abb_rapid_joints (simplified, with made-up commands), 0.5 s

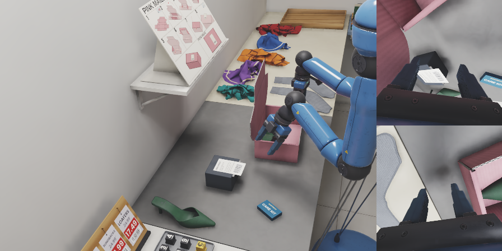R joints 19 8 98 0 -106 -21, 458 -342 94, 0 0 -100, -5 100 0, 45. L joints -32 -6 117 -25 -97 91, 433 106 140, 40 24 -88, -85 45 -27, 72. Torso joints 778. Base. Camera -77 1234 1076, 51 -65 -56, -82 -57 -9
T_ROB_R: MoveAbsJ [18.6,7.5,98.1,0.2,-105.9,-21.2], v10, fine, tool0;
T_ROB_R: g_MoveTo 45.0;
T_ROB_L: MoveAbsJ [-31.6,-5.9,117.0,-24.6,-96.6,90.7], v10, fine, tool0;
T_ROB_L: g_MoveTo 72.1;
Set_torso [778.0];
Set_base [0.0,0.0,0.0];

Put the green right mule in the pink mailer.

T_ROB_R: MoveAbsJ [18.6,7.5,98.1,0.1,-105.9,-21.2], v10, fine, tool0;
T_ROB_L: MoveAbsJ [-9.3,-9.4,117.3,-19.0,-84.2,57.9], v300, fine, tool0;
Set_base [-0.1,-0.1,0.0];
